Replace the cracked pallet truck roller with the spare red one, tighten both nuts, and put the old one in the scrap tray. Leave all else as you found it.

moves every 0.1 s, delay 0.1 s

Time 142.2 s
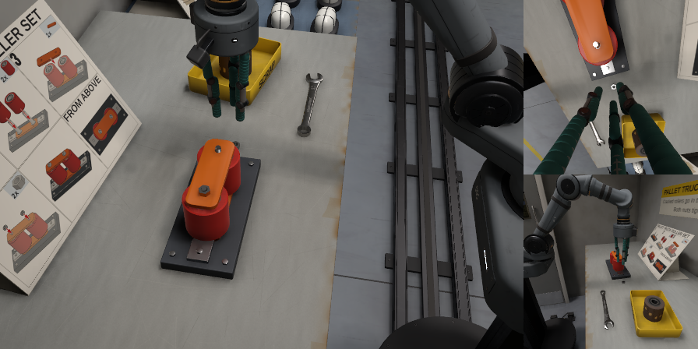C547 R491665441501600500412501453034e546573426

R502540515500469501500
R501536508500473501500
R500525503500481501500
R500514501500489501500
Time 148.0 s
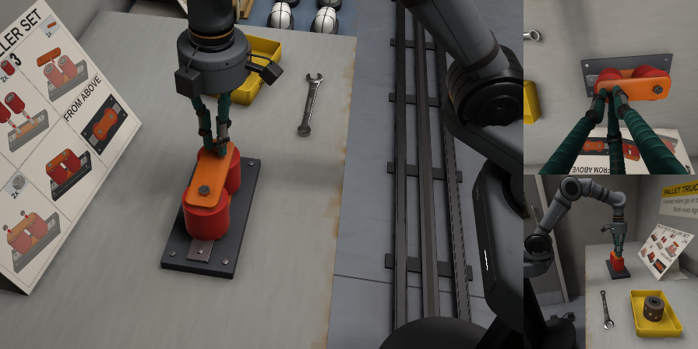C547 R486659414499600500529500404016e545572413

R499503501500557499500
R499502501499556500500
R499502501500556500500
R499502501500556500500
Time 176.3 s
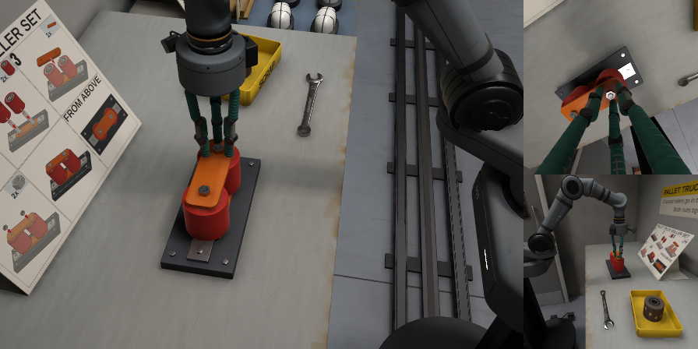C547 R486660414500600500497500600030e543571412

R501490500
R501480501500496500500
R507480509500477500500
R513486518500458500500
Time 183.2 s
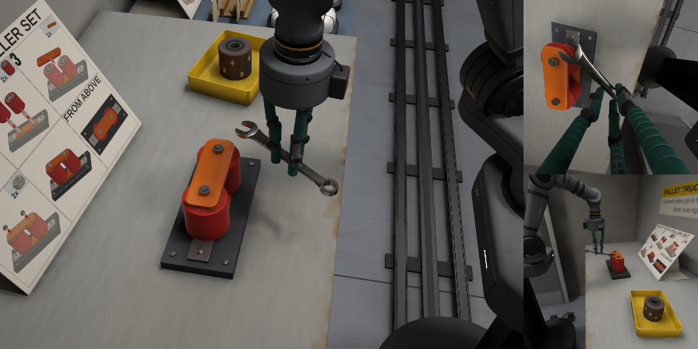C547 R514653394500600500566500575027e569561408

R492504454500484500500
R494512463499487500500
R497515480499492500500
R499514495
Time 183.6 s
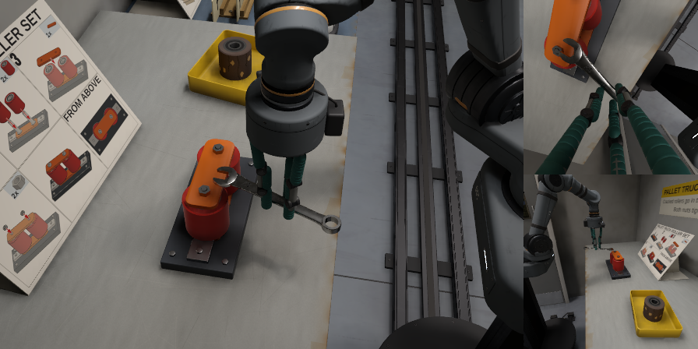C547 R511657375500600501547499588027e562563400

R500508501
R500503501
hold
hold
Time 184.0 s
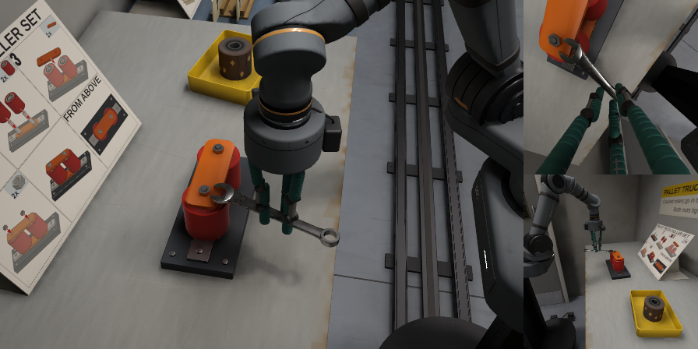C547 R511659375500600500547500588027e561564400

hold
R496501501500501500500
R492502502500502500500
R490501502
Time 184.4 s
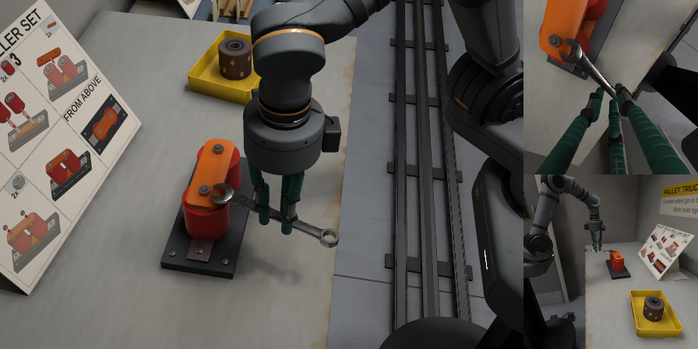C547 R510660375500600500548500588027e560565399

R490500502
R490500502500500501500
R491499502
hold
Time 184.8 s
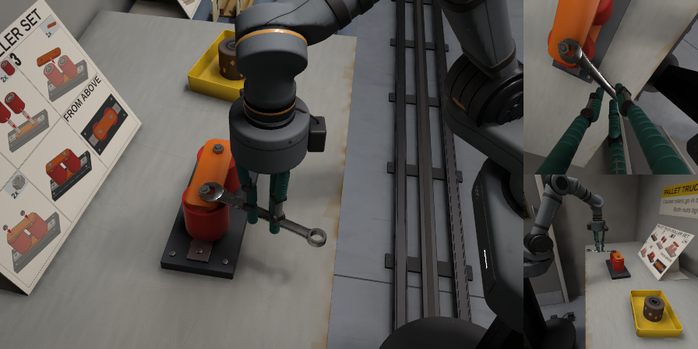C547 R505660376500600500548500588027e557566399

hold
R500500500
hold
R499500499500502500500
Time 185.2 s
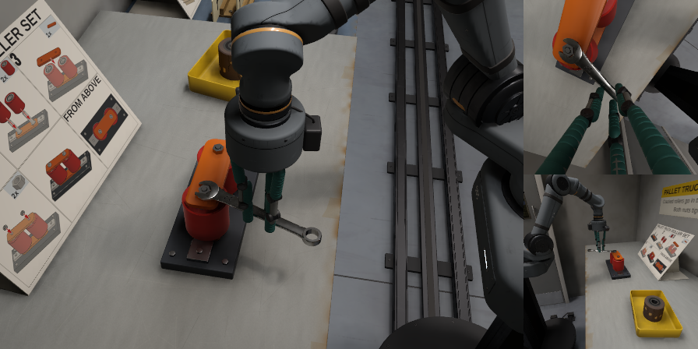C547 R505660376500600500548501588027e557566399

R494499492500511500500e493506495
R488499484500522500500e488509490
R480500480500530500500
R475500479499535500500
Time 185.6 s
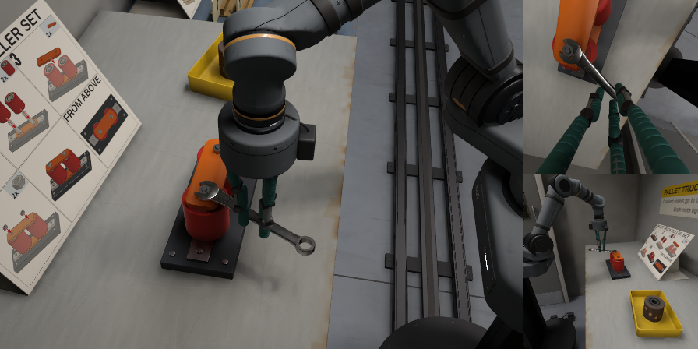C547 R502660372500600501566499575027e552569395

R470500481499537501500
R468500484499537502500
R465499489498537502500
R463499493498538502500
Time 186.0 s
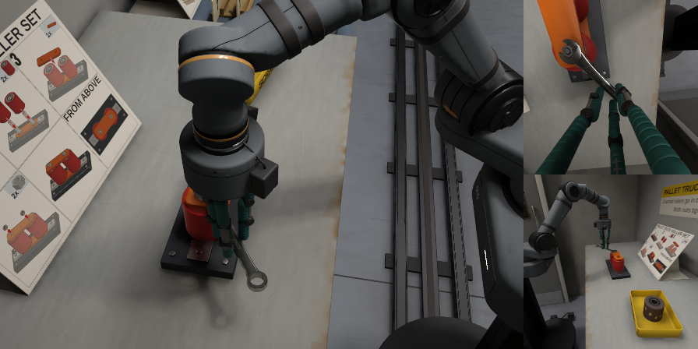C547 R489660364502600501597498525027e540575388

R461500498499538502500
R461500503500538503500
R460499508500538503500
R461499513500537503500
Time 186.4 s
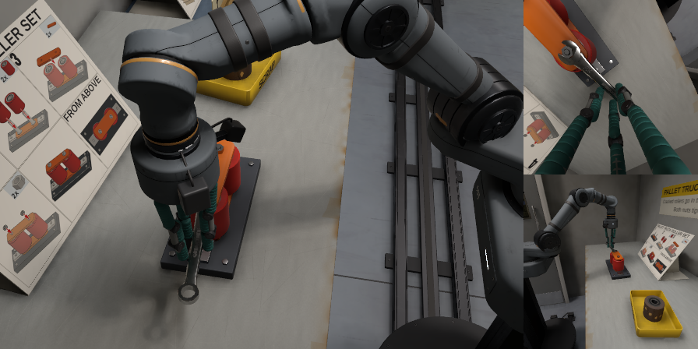C547 R477660364503600501598497479028e528581384

R462499517500536504500
R465499521501534505500
R470499521501528505500
R473499522501523504500
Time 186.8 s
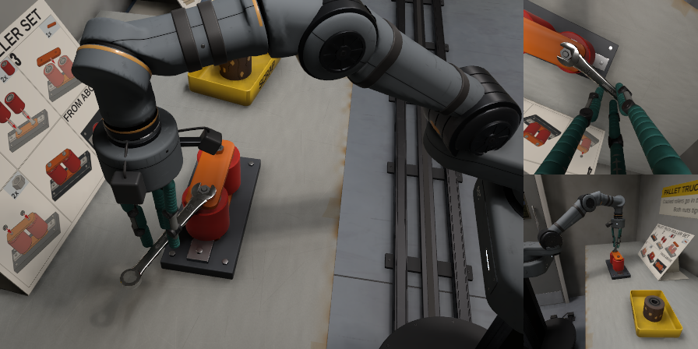C547 R466660369504600499576497435029e521587384

R475499523502520504500
R476499524502520505500
R477499527502520505500e495508512
R478499529503520504500
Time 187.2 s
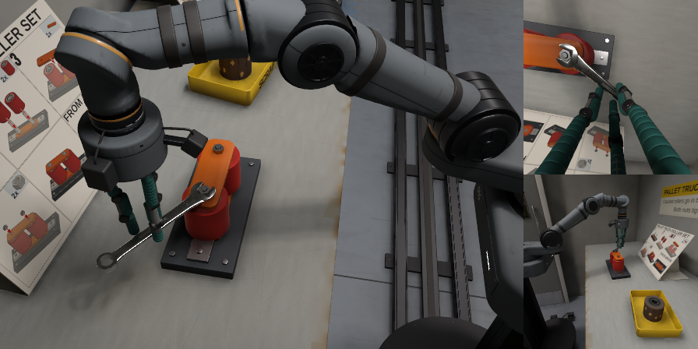C547 R463660372504600498561496421030e517591385

R479499531503519504500
R481499530503517504500
R484499527
R485499524504508505500
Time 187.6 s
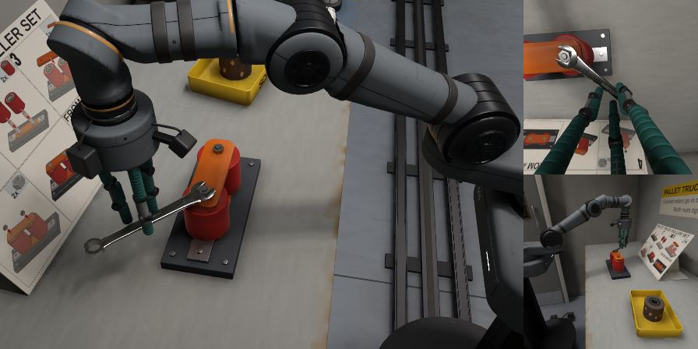C547 R460660375504600497546496411031e515593387

hold
hold
R489499517504500504500
R493499510503494504500
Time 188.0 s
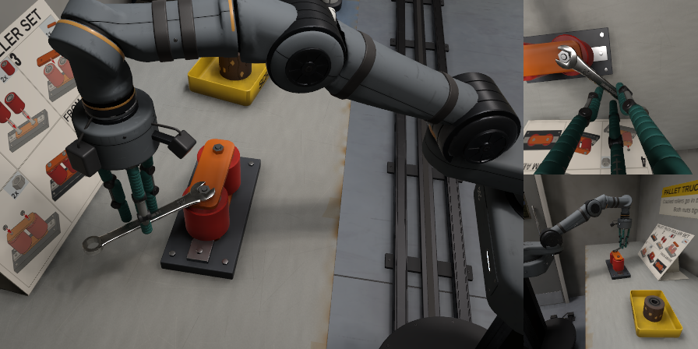C547 R460660375503600498546496411031e516592387

R497500504503490503500
R500500498502489502500
R501500497501493502500
R500499496501497501500
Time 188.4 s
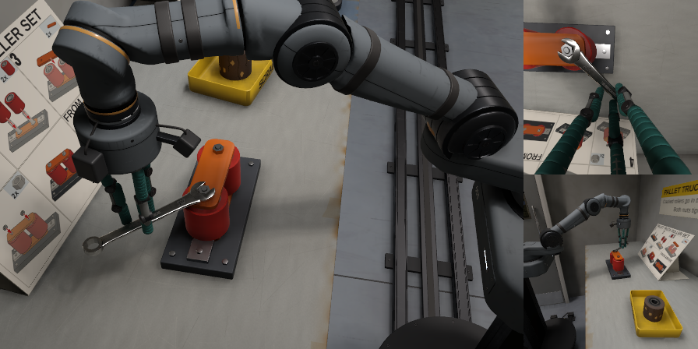C547 R460660374500600500560500420027e519589386

R496499493
R493500490500499500500
R493500490
R494499492
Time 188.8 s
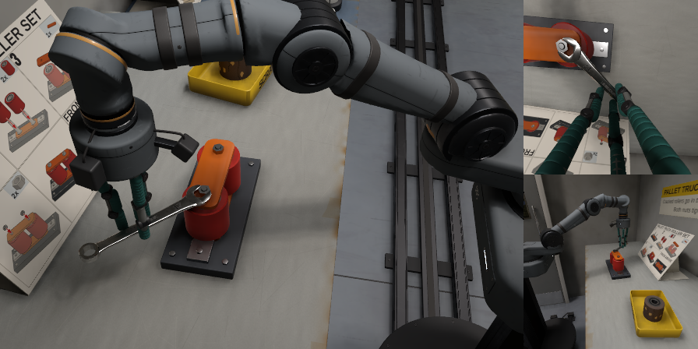C547 R458660370500600500561500421027e516592382

R496499495
hold
hold
hold
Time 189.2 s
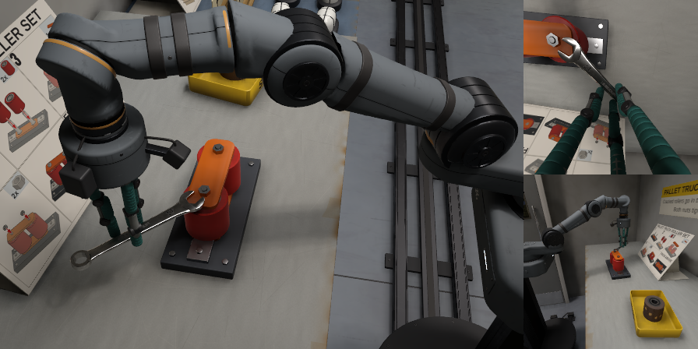C547 R457660369500600500561500421027e515593381

R501490500500501500500
R501481504500503500500
R504483521500514500500
R507491539500526499500
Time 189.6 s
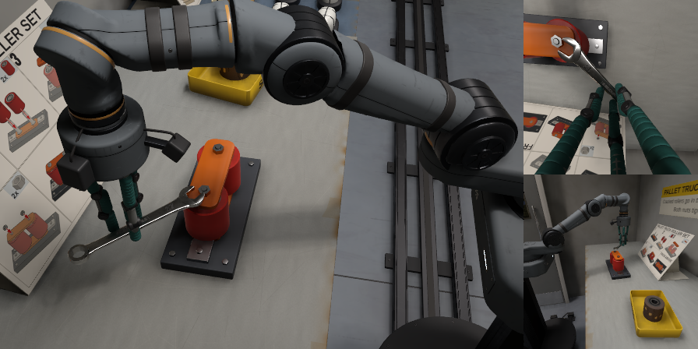C547 R458654372499600501553501415027e516590382

R508495549500532499500
R509498550500534499500e510493534
R509498548500533500500e510495535
R509498549500532500500
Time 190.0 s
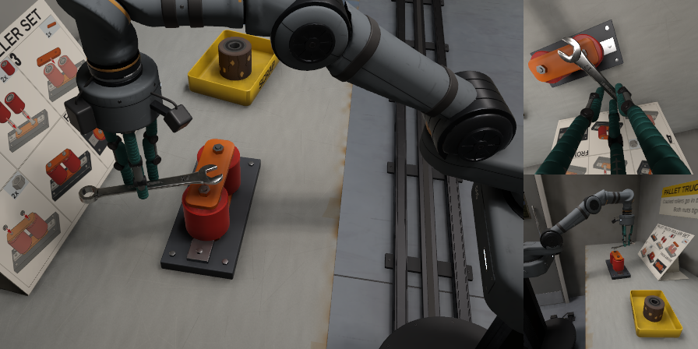C547 R461653392500600501511501401027e520587397

R509499550500533500500
R508500550500533500500
R508500549500533499500
R508501549500533499500
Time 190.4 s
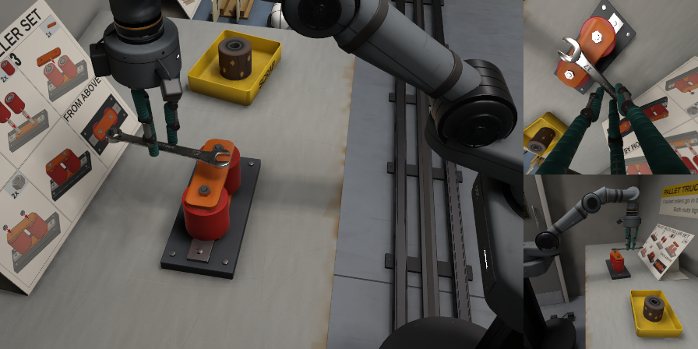C547 R464653414500600500462500408027e523586410

R508502548501533500500
R508502548501532500500
R507505541500527500500
R505510530500521500500
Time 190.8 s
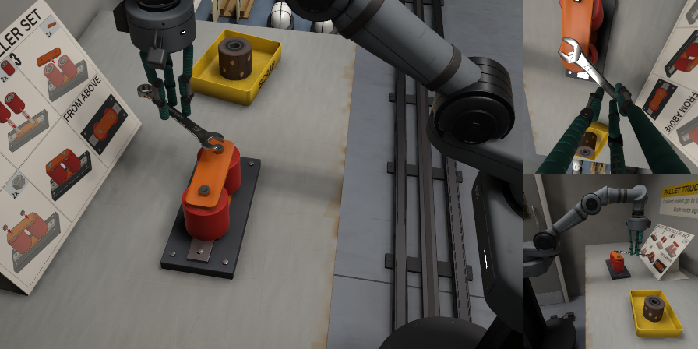C547 R468654435501600500422501438027e524588421

R502512516501511500500
R500511504501503501500
R500507499
hold
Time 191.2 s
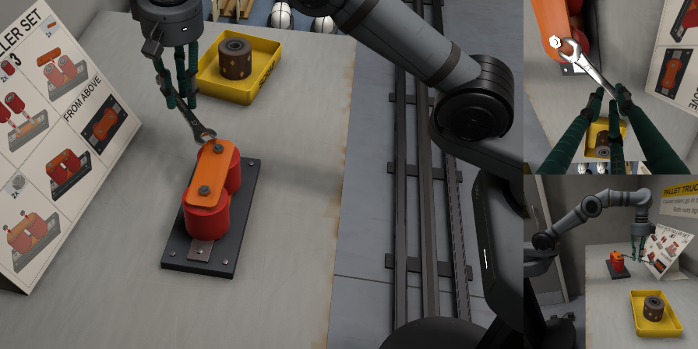C547 R468659441500600501414501450027e525589424

hold
hold
R503501498e503501503
R507503497499501500500e507497504
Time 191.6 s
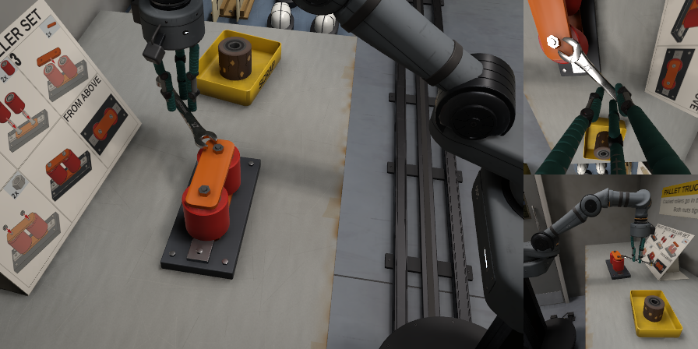C547 R469659441500600501414500450027e526589424

R510502496
R509500494
R508499492
R507499494500500499500
